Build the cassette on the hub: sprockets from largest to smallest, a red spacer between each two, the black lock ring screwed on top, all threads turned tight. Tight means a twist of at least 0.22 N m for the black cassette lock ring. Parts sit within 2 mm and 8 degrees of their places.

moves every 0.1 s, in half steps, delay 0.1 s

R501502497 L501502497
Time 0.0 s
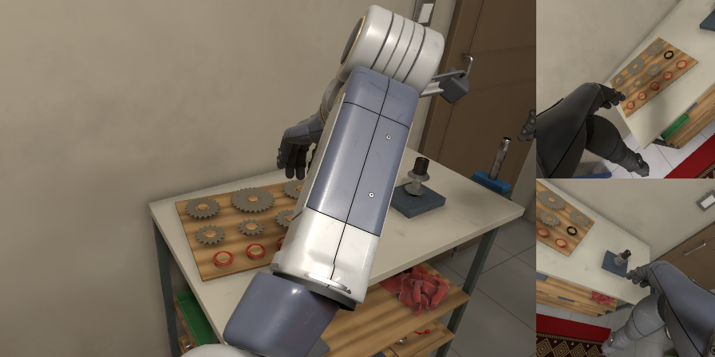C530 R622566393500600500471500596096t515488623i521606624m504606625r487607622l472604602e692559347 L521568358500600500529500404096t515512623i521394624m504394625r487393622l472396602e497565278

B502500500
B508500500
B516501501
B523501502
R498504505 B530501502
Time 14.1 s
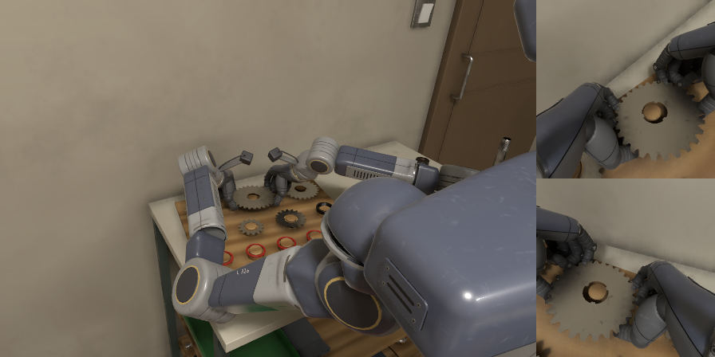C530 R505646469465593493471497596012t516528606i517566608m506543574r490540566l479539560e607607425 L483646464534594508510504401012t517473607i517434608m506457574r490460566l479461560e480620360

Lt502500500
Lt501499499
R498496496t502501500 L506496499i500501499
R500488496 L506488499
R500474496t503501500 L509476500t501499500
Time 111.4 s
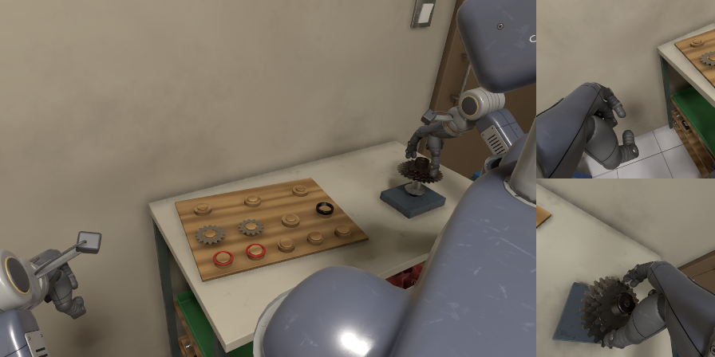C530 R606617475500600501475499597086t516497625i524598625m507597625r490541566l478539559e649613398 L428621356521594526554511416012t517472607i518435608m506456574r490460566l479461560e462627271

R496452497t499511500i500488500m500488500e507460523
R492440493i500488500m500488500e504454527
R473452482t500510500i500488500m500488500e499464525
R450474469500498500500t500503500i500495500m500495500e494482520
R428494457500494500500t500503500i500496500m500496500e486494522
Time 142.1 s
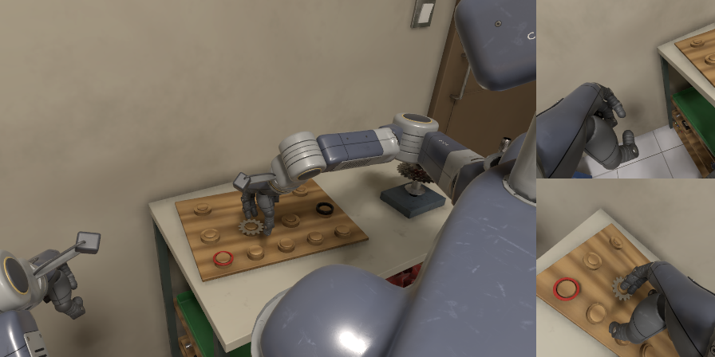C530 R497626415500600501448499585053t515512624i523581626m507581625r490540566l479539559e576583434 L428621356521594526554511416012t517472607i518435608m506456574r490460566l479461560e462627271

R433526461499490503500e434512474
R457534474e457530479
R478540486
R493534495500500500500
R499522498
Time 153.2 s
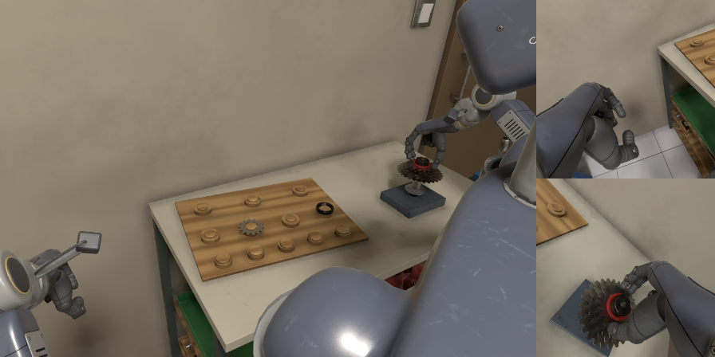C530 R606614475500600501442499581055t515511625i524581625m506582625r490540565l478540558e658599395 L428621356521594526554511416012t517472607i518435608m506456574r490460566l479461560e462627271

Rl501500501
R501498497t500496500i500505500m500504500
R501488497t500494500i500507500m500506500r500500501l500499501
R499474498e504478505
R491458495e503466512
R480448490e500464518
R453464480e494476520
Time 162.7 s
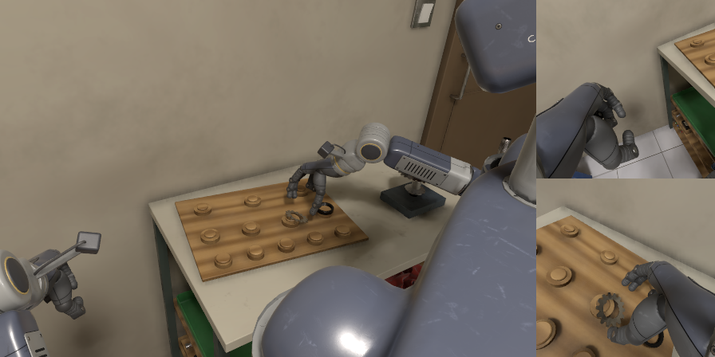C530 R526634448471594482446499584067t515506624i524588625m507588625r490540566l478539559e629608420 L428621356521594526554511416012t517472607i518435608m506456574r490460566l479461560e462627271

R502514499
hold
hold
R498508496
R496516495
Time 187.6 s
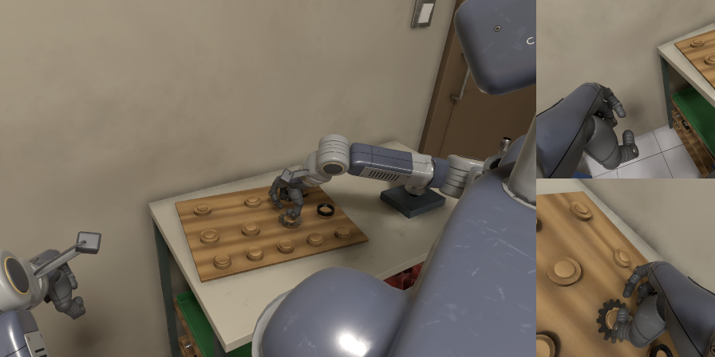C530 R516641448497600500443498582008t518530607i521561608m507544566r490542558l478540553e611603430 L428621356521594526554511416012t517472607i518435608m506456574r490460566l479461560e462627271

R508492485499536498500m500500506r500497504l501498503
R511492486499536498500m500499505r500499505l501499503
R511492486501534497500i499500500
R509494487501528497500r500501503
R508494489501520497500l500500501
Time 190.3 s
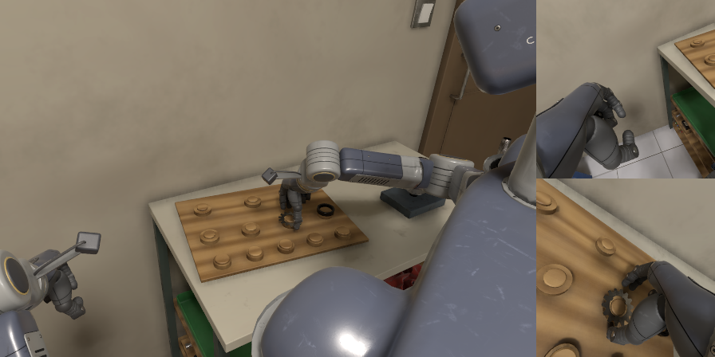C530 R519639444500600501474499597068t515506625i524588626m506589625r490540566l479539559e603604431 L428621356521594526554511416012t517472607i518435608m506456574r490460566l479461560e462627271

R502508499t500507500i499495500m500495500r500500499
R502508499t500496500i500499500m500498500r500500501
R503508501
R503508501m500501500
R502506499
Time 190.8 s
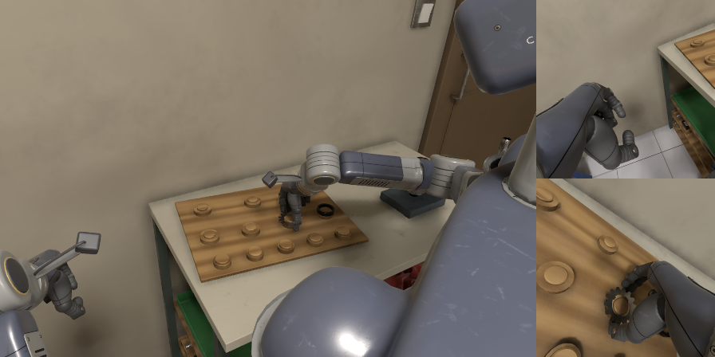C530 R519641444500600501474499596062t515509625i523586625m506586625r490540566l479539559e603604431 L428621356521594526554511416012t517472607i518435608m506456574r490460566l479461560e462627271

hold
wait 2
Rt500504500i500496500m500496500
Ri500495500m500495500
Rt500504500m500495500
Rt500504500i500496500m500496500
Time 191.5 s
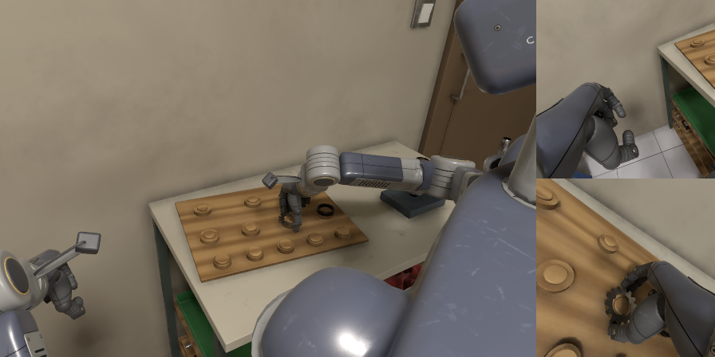C530 R519642444500600501474499597059t515510625i524583625m506583625r490540566l479539559e603604431 L428621356521594526554511416012t517472607i518435608m506456574r490460566l479461560e462627271

Rt500501500i500499500m500499500
Rt500505500i500498500m500498500r500500499
Rt500510499i500496499m500496499r500500497l500501498
Rt501512499i500495500m500495499l501500497
Rr500500497l501501497
Rt501512499i499493500m500493499r500500497l501501498
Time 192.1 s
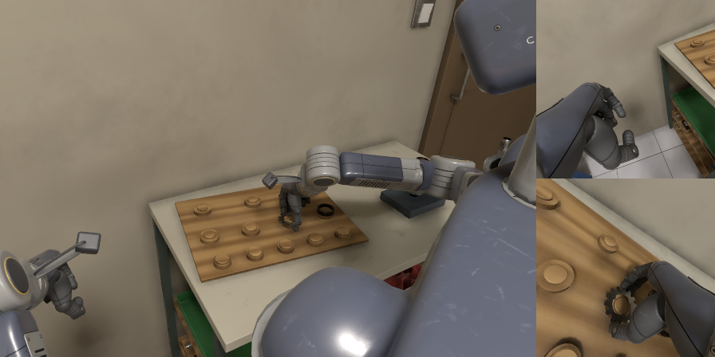C530 R519642444500600501474499596054t515512624i524581625m506581625r490540564l479539557e603604431 L428621356521594526554511416012t517472607i518435608m506456574r490460566l479461560e462627271

Rr500500497l501500498
Rr500500497l500500498
hold
Rt501509499i499495499m500496499l500500499
Rt500503500i500498500m500499500r500500501
Rt500499500i500501500m500501500l501500501
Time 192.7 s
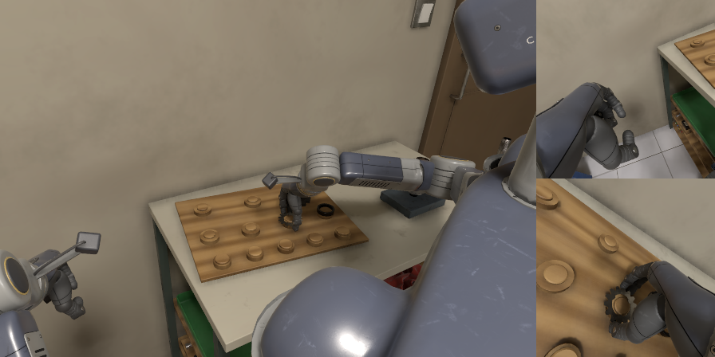C530 R519642444500600501474499596053t515512624i524581626m506580625r491540560l479540554e603604431 L428621356521594526554511416012t517472607i518435608m506456574r490460566l479461560e462627271

Rt500498500i500503500m500502500
Rt500497500i500503500m500503500l500500501
Ri500503500
Rm500502500l500500501
Rr500500502l500500502
Rm500501500
R504500498500506500500l500500502
R505500497500512500500r500500502l500500502
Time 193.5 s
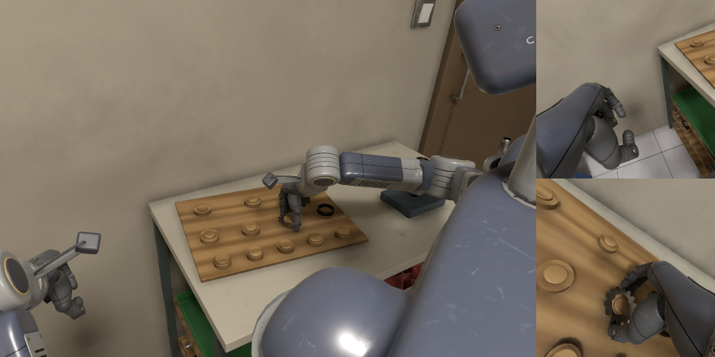C530 R519642444500600501474499596061t515508625i524585626m506584625r491540563l479540556e603604431 L428621356521594526554511416012t517472607i518435608m506456574r490460566l479461560e462627271

R506502499500514500500
R504502500500512500500r499500502l500500502
Rr499500502
R502500499500502500500
hold
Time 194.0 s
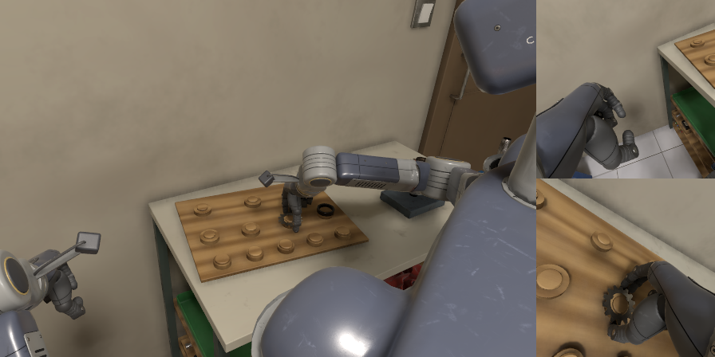C530 R520642444500600501483499599062t515508625i524585626m506585625r490540565l478540559e601605431 L428621356521594526554511416012t517472607i518435608m506456574r490460566l479461560e462627271

hold
R502502499t500504500i500496500m500496500
Rt500505500m500495500
Ri500495500m500495500
Rt500500499i499500500m501500500
Rt500504500i499498500m500499500r500500499
Rt500509499i499496499m500497499r500500497l501500498
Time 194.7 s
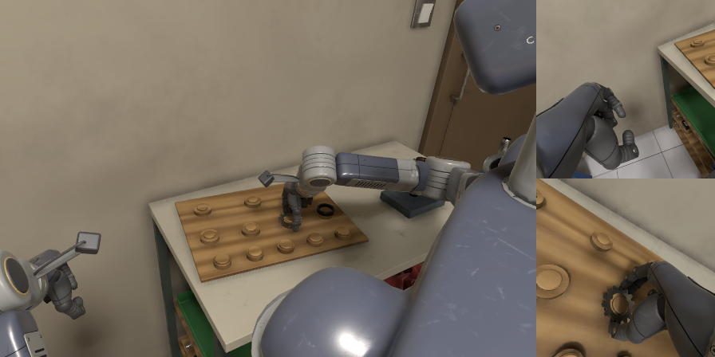C530 R520642444500600501484499599055t515511624i524582626m506580625r490540566l478540559e601605431 L428621356521594526554511416012t517472607i518435608m506456574r490460566l479461560e462627271

Rt501512499i500494499m499495499
Rt501510499m500496499r500500497l501500497
Rt501512499i500492500m500494499r500500497
Rl501500498
Rr500500497l500500498
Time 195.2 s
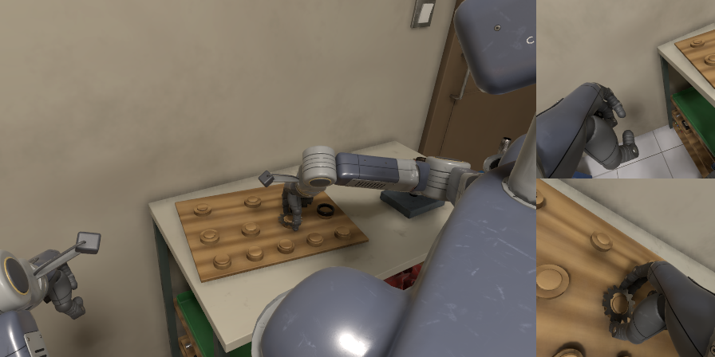C530 R520642444500600501484499599052t515513624i524582625m506579625r490540562l479540556e601605431 L428621356521594526554511416012t517472607i518435608m506456574r490460566l479461560e462627271

Rl500500498
R504500498
Rr500501497l500501498
R504498498
hold
R502498499r500501499l500501498
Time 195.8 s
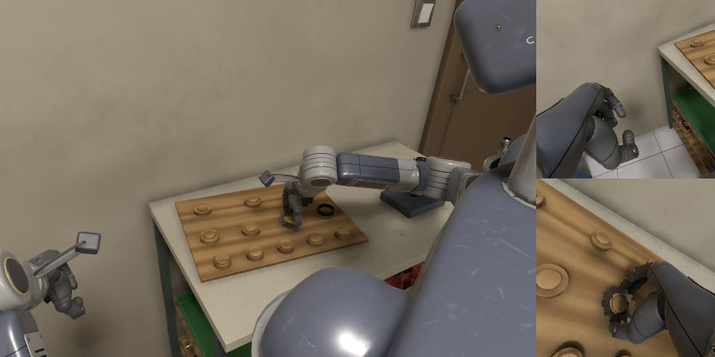C530 R520642444500600501484499599052t515513624i524581626m506579625r490540558l478541553e601605431 L428621356521594526554511416012t517472607i518435608m506456574r490460566l479461560e462627271

hold
hold
Rr500502499
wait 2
R502500499
R502498499
R502496499
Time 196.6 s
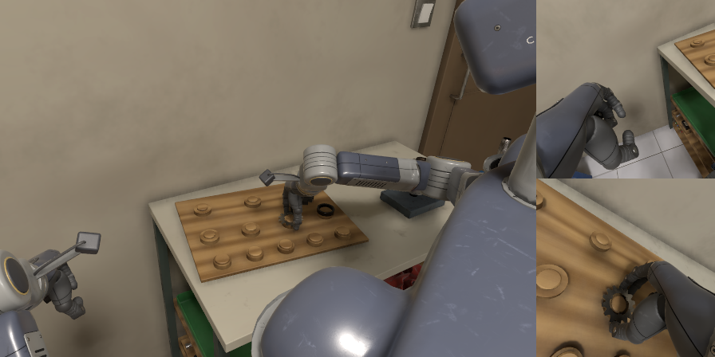C530 R520641444500600501484499599052t515513624i524581626m506579625r490543556l478542551e601604431 L428621356521594526554511416012t517472607i518435608m506456574r490460566l479461560e462627271

R501496497
hold
R502498499
hold
hold
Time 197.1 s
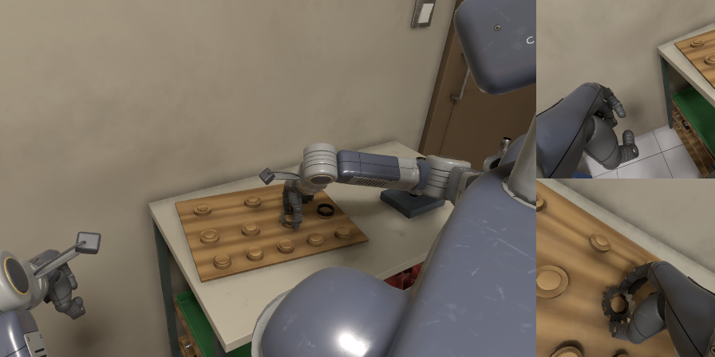C530 R520640443500600501484499599052t515513624i524581626m506579625r490543556l478542551e601604431 L428621356521594526554511416012t517472607i518435608m506456574r490460566l479461560e462627271

hold
R502488499
R504472500
R518452505e509472509
R535438512e524464508
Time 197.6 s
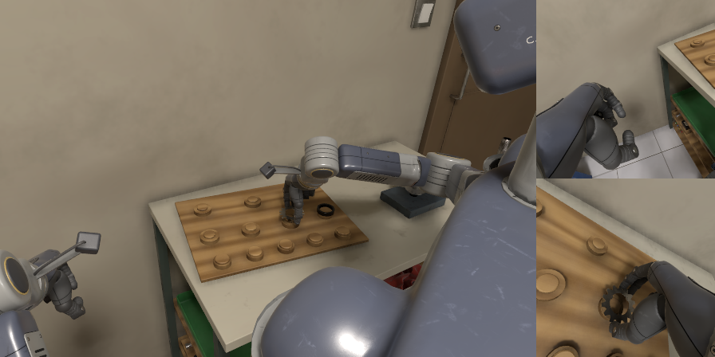C530 R521636444500600501484499599052t515513624i524581626m506579625r490543556l478542551e601603432 L428621356521594526554511416012t517472607i518435608m506456574r490460566l479461560e462627271

R560444520e551474500
R579458526e573486490
R588468531499502503500e584492480
R588470531e581492475
R588470531500502500500e575492471
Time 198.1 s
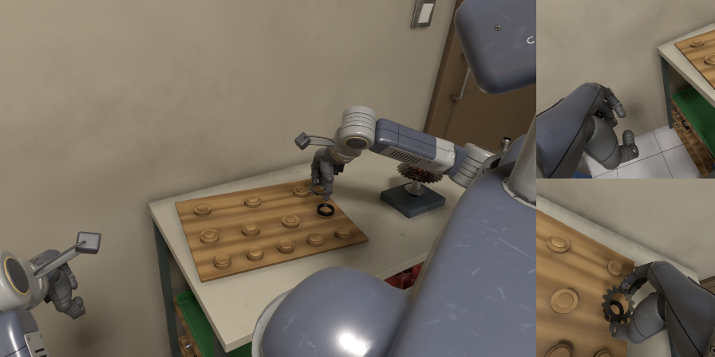C530 R540622451499600501485499599052t515513624i524581626m506579625r490543556l478542551e617597430 L428621356521594526554511416012t517472607i518435608m506456574r490460566l479461560e462627271

R588470531e575494466
R588470531e569496463
R587468529501502502500e565494460
R587468529e560494458
R588470531e551496458
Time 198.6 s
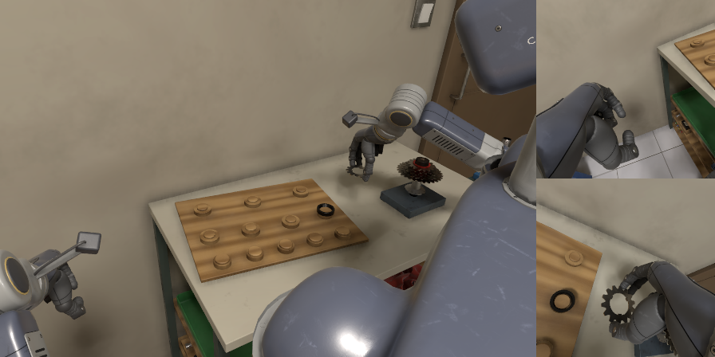C530 R564613459498600501486499599052t515513624i524581626m506579625r490543556l478542551e637596420 L428621356521594526554511416012t517472607i518435608m506456574r490460566l479461560e462627271

R588472531500502500500e545496461
R590476530e541498460
R590480530e536498460
R591484532501502502500e532500460
R588492531e527504463
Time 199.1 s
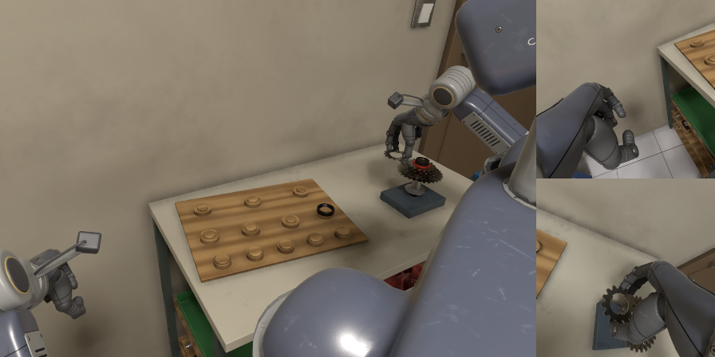C530 R589606468498600501487499599052t515513624i524581626m506579625r490543556l478542551e650596408 L428620356521594526554511416012t517472607i518435608m506456574r490460566l479461560e462627271

R584498528e520504468
R568508523e513508476
R550518516e508512480
R526526508e503514488
R509528500e500516491
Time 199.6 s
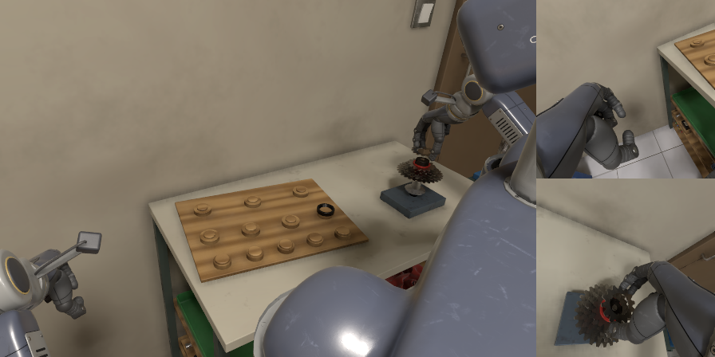C530 R607608475497600501488499599052t515513624i524581626m506579625r490543556l478542551e655599399 L428621356521594526554511416012t517472607i518435608m506456574r490460566l479461560e462627271

R501524497e499512494
R501516497
hold
R499502498
hold
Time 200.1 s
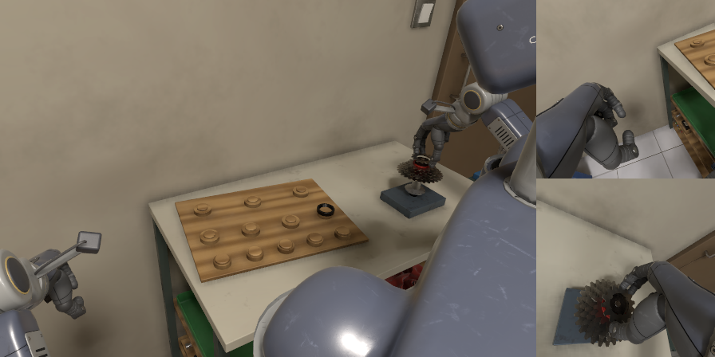C530 R607612475497600501488498599052t515513624i524581626m506579625r490543556l478542551e656602397 L428621356521594526554511416012t517472607i518435608m506456574r490460566l479461560e462627271

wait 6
R501502497
hold
R501502497
Ri498493499m501496500
hold
hold
R499502498500502500500
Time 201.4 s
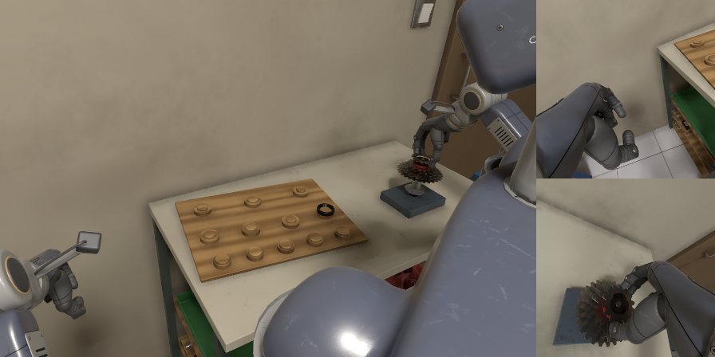C530 R607612475497600501488498599052t515513624i523581625m507579625r490543556l478542551e655603397 L428621356521594526554511416012t517472607i518435608m506456574r490460566l479461560e462627271

R499504498
R501506497
R502508499
R502508499
R501508497t501508499i500495499m500497499
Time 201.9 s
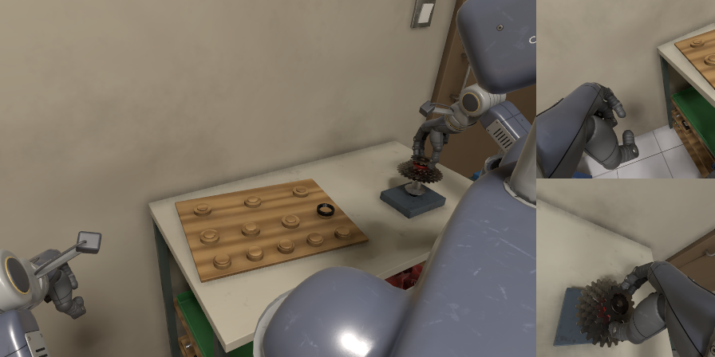C530 R607614475497600501489498599052t515513624i523581625m507579625r490543556l478542551e655603397 L428621356521594526554511416012t517472607i518435608m506456574r490460566l479461560e462627271

Rt500503500i500498500m500499500
Rt500499500i500501500m500501500
Rt500498500i500502500m500502500
Rt500497500i500503500m500504500
Rt500496500i500504500m500505500
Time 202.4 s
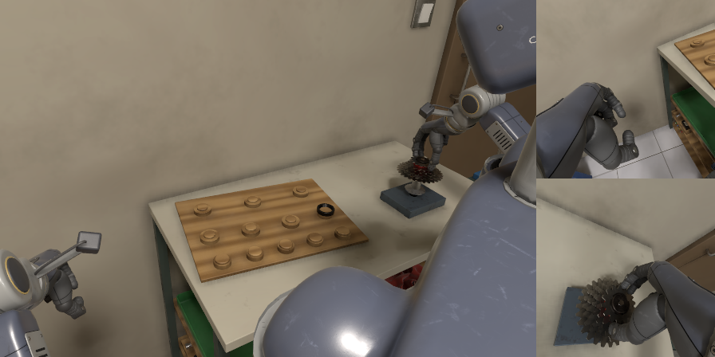C530 R607614475497600501489498599056t515511624i523583625m507581626r490543556l478542551e655604396 L428621356521594526554511416012t517472607i518435608m506456574r490460566l479461560e462627271

Rt500493500i500506500m500508500r500500503l501499504
Rt500495500r500499504l500499503
Rm499504500r500498507l501498506
Rr500499504l500499503
Rr499501503l500500503
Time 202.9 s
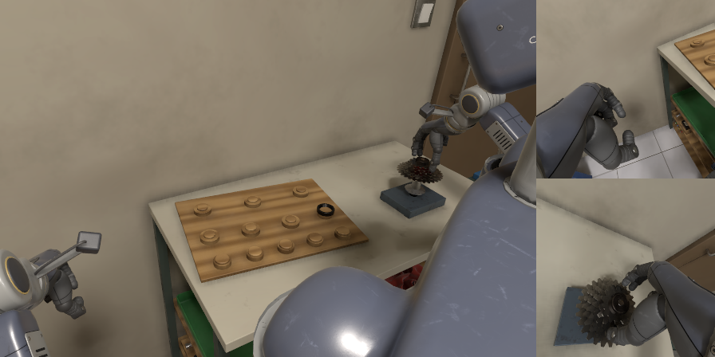C530 R607614475497600501489498599069t515505624i523589625m507589626r490541562l478540556e655604396 L428621356521594526554511416012t517472607i518435608m506456574r490460566l479461560e462627271

Rr500500502l500500502
Rr500500502
hold
Rr500499501l501500501
Rr500499501
R499490498
R499476498t500505500i500495500m500496500r500500501
R495460498500498500500t500506500i500494500m500495500r500500501
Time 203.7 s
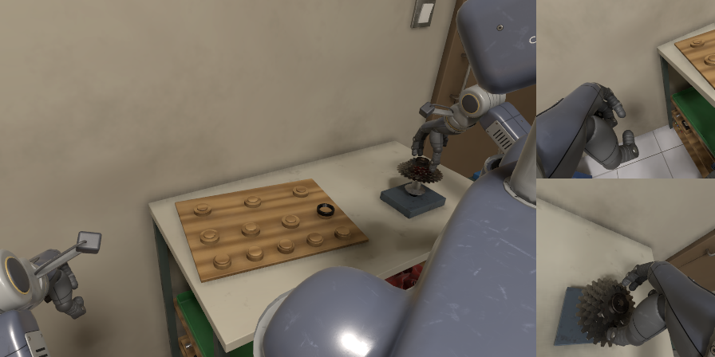C530 R607613475497600501489498599070t515504624i523589625m506589626r490540565l479539559e655603397 L428621356521594526554511416012t517472607i518435608m506456574r490460566l479461560e462627271

R486450493500496500500i500494500m500495500
R464464486500492500500i500499500m500499499e494468525
R443484478500488500500t500507500i500497500m500497499r500500499l500500499e490478525
R424500475500482500500t500502500i500499500m500499500r500499500l500499500e484490527
R413512471500478500500t500506500i500496500m500496500r500500499l500500499
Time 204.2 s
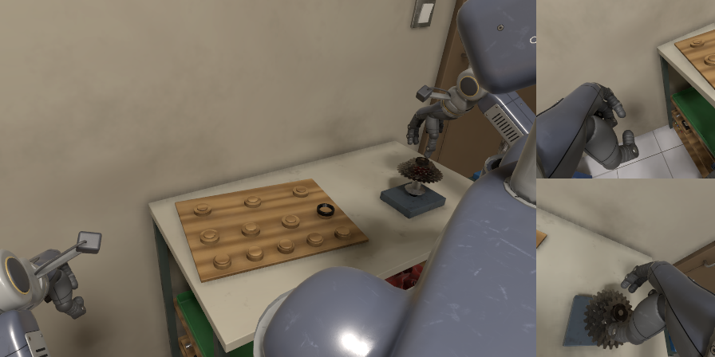C530 R599604473497600501483499598058t515511624i523583625m506584625r490540566l479540559e654597402 L428621356521594526554511416012t517472607i518435608m506456574r490460566l479461560e462627271

R409522468499476498500t500498500i500501500m500499500r500500501l500500501
R412530469499476498500i500501500
R415536470500478500500e471512527
R416542472500478500500e470514525
R417546471500476500500e466514527
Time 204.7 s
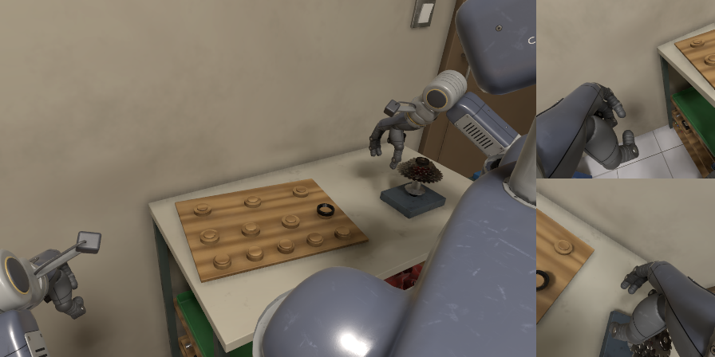C530 R575610465499600500462499592055t515512624i523582625m506582625r490540566l479539560e647599410 L428621356521594526554511416012t517472607i518435608m506456574r490460566l479461560e462627271

R417546471500476500500
R418544473500478500500
R420544472500478500500
R428546475500480500500
R441548479502486499500e469514515
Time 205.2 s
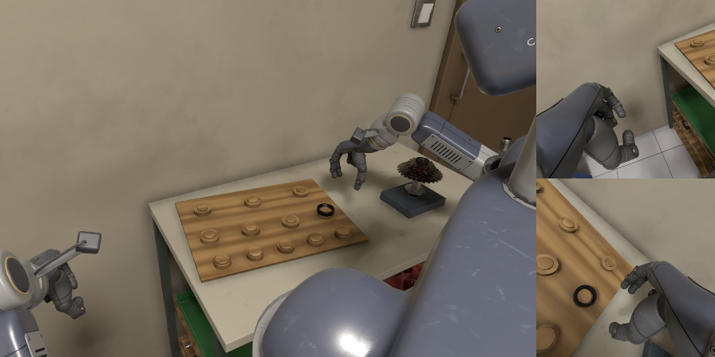C530 R552623457499600499442500582055t515512624i523582625m506582625r490540566l479539560e636604418 L428621356521594526554511416012t517472607i518435608m506456574r490460566l479461560e462627271

R462548485502492499500e480514505
R480544492e490518498
R494532496
R499520498
R502510499
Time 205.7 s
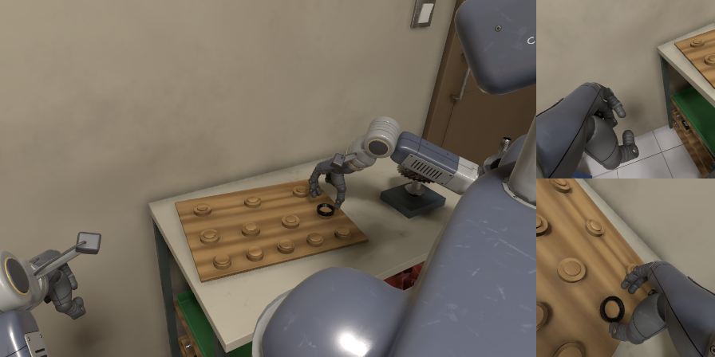C530 R542634454500600500436500577055t515512624i523582625m506582625r490540566l479539560e631609419 L428621356521594526554511416012t517472607i518435608m506456574r490460566l479461560e462627271

hold
hold
hold
R501508497
R503514496
R503518496
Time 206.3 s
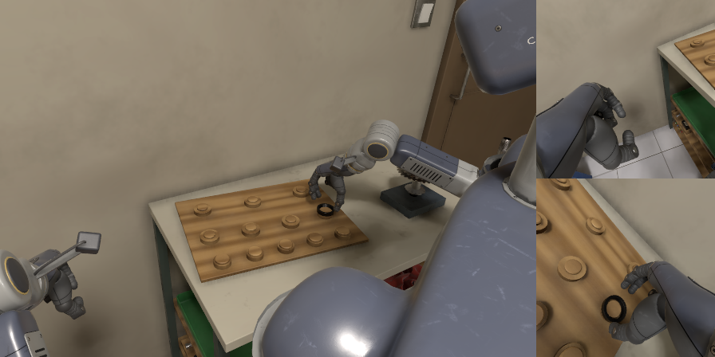C530 R542636454500600500437500577055t515512624i523582625m506582625r490540566l479539560e632610418 L428621356521594526554511416012t517472607i518435608m506456574r490460566l479461560e462627271

R503520496
R501518497
R502512499
R502508499
hold
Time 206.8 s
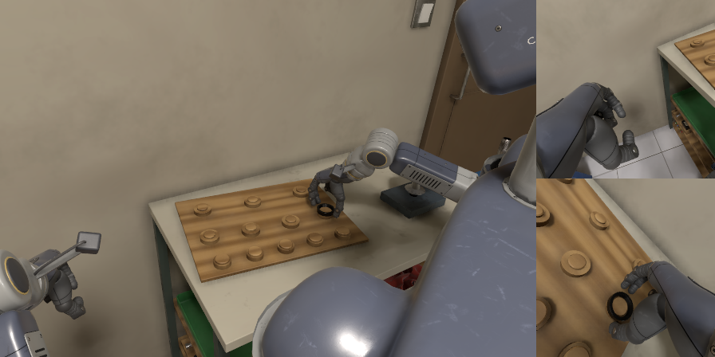C530 R542640454500600500437500577055t515512624i523582625m506582625r490540566l479539560e632613416 L428621356521594526554511416012t517472607i518435608m506456574r490460566l479461560e462627271

hold
Rt500504500i500496500m500496500
Rt500506500i500493500m500493500
Ri500498500m500498500r500500499l500500499
Rt500502500i500498500m500498500l501500500
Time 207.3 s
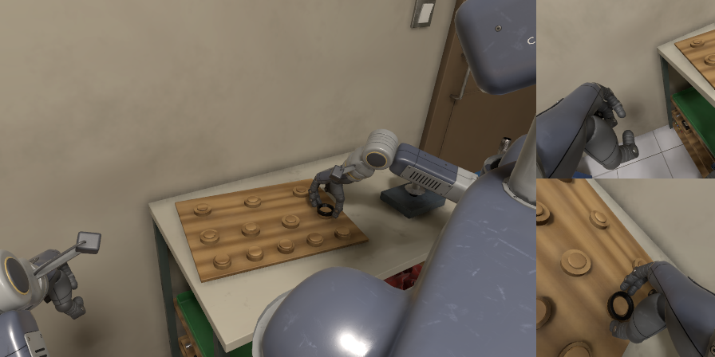C530 R542640454500600500437500577047t515516624i523578625m506577625r490540566l479539560e632613416 L428621356521594526554511416012t517472607i518435608m506456574r490460566l479461560e462627271

Rt500504500i500495500m500496500
Ri500495500m500496500
Rt500504500i500495500m500496500
Ri500499500m500499500
Rt501511498i500497499m500496499r500500498l500500498
Rt501518497i499494499m500493498r500500497
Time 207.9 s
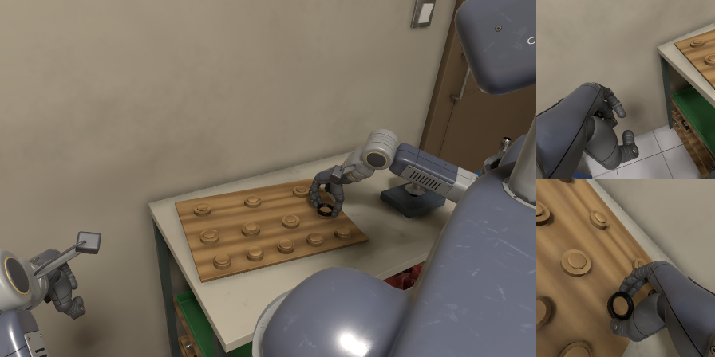C530 R542640454500600500437500577042t515517625i524574625m506575625r490540566l479539559e632613416 L428621356521594526554511416012t517472607i518435608m506456574r490460566l479461560e462627271

Ri499493499l500500497
Rt501517497i499491499m500491498r500500497
Rr500500497l501500498
Rl501501498
Rr500500497l500501498
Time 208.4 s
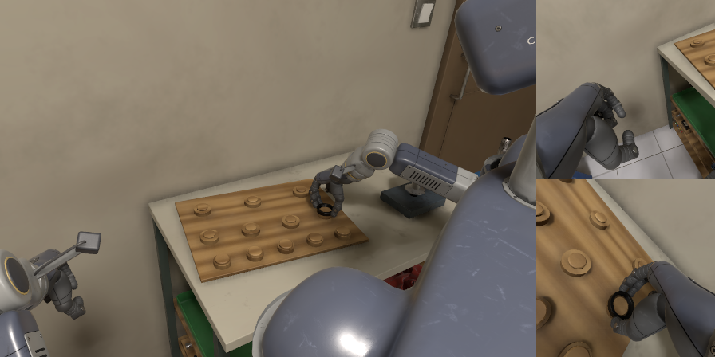C530 R542640454500600500437500577040t515520624i524574625m506575625r490540562l479539556e632613416 L428621356521594526554511416012t517472607i518435608m506456574r490460566l479461560e462627271

R502500499
R501496497r500501497l500500498
R501488497
R501478497l500501498
R504470498501498502500r499501498
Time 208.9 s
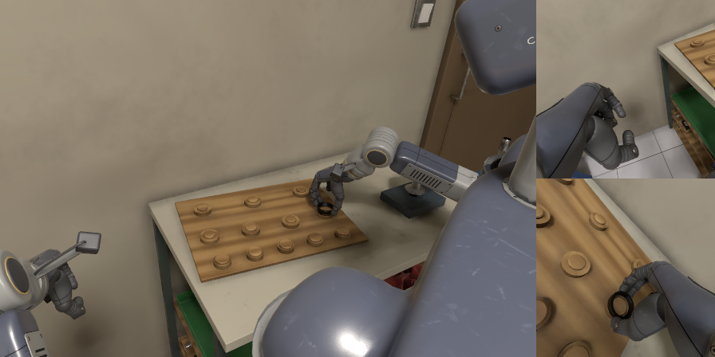C530 R542638453500600500436500577040t515520624i524574625m506574625r491541558l479540553e632613416 L428621356521594526554511416012t517472607i518435608m506456574r490460566l479461560e462627271

R514450502501496502500e510468511
R528434509500492500500
R552434517500482500500r500502499l500501499
R573444523500474500500
R584450526500472500500
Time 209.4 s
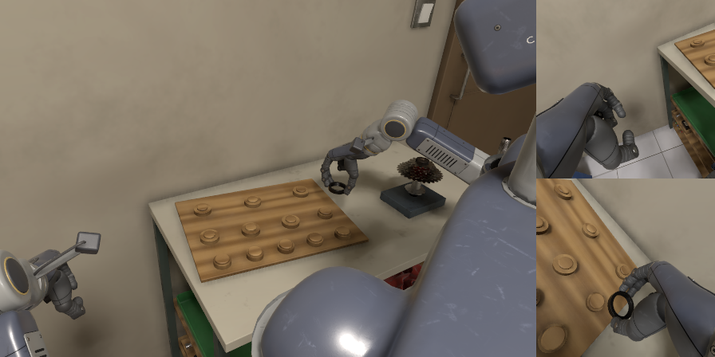C530 R550623456500600500429499570040t515520624i524574625m506574625r490542556l478542551e636605417 L428621356521594526554511416012t517472607i518435608m506456574r490460566l479461560e462627271

R585452526500472500500
R585452526500470500500e534476479
R586454527500470500500e528474484
R586458527502472499500e521476488
R588462527502470499500e516476492
